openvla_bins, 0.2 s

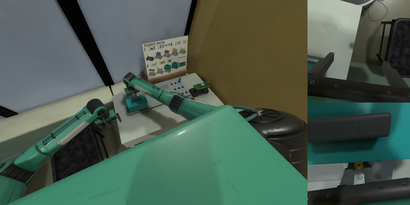R -166 -44 875, 0 56 83, -89 38 -26, 19. L -283 141 684, 0 55 83, -91 34 -23, 110. Base. Camera 1493, 0 -55 -83

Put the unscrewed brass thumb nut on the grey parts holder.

127 129 134 128 128 128 1 128 128 128 128 128 128 255 128 128 128
